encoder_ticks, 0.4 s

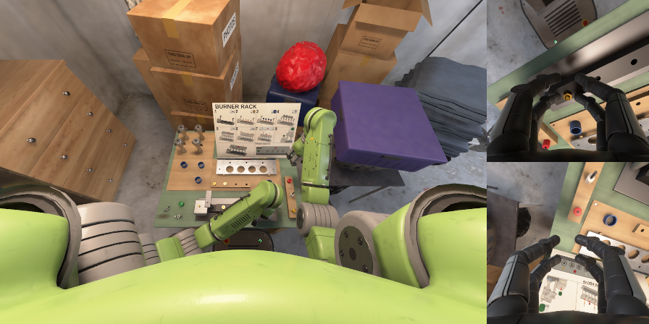R joints 7 -22 68 68 118 150 0, 455 -247 154, 0 0 -100, -35 94 0, 22, tips 19 -19 146, 18 19 147, -18 19 147, -18 -19 146. L joints -59 -14 24 99 126 139 65, 246 -79 53, 0 1 -100, 51 86 1, 20, tips 18 18 146, 18 -18 146, -18 -19 146, -18 19 147. Torso joints 784. Base. Head 0 62. Camera 96 -1 806, 47 0 -88, 0 -100 0
2133,1801,2818,2818,3388,3760,2049,22,19,-19,146,18,19,147,-18,19,147,-18,-19,146,1372,1885,2317,3177,3482,3634,2791,20,18,18,146,18,-18,146,-18,-19,146,-18,19,147,784,0,0,2048,2047,2754

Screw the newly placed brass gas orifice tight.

2133,1800,2818,2818,3388,3760,2049,22,19,-18,146,18,19,147,-18,20,146,-18,-19,146,1375,1883,2314,3181,3491,3626,2793,2,18,2,143,18,-7,144,-18,-6,142,-18,5,142,785,0,0,2048,2046,2754
